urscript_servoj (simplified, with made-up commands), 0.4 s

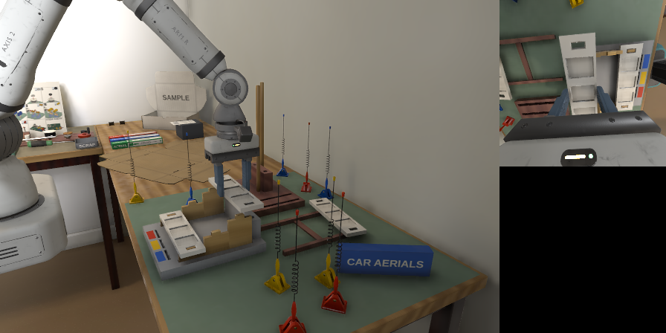R joints 27 29 109 0 42 -110, 509 -227 129, 0 -1 -100, -99 11 0, 51. Torso joints 479. Base. Camera 159 -866 431, 50 80 -33, 85 -53 -1
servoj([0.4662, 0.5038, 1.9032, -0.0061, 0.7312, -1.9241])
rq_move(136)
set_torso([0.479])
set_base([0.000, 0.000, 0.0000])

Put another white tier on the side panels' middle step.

servoj([0.4804, 0.4030, 2.1097, -0.0081, 0.6315, -1.9363])
rq_move(155)
set_base([0.000, 0.000, 0.0001])
